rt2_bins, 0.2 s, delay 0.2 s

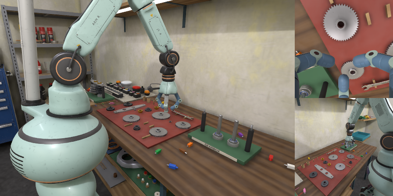R 349 -212 925, 1 -1 -100, 92 40 0, 32, tips 0 -24 132, 21 12 133, -21 12 132. Base. Camera -362 -630 1246, 76 58 -30, 61 -79 1

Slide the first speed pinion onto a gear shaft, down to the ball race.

0 110 158 112 128 128 109 197 128 128 128 128 128 128 128 128 128 128 128 128
